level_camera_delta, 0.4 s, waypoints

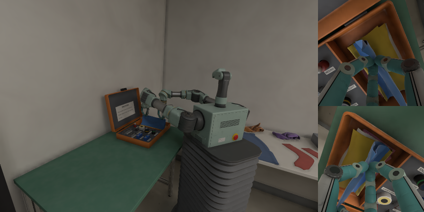R 46 497 1281, -3 100 9, -43 7 -90, 0, tips 0 -14 145, 6 1 147, -4 1 147. L -117 499 1360, -5 99 16, 43 -12 89, 2, tips 0 16 144, 4 1 147, -6 1 147. Base. Camera 622, 1 28 96, 100 -4 0

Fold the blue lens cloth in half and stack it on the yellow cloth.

R509508517502499499510t500511495i478490485m520490486 L507509513504499500513t500490495i479509484m522508485 B500500500
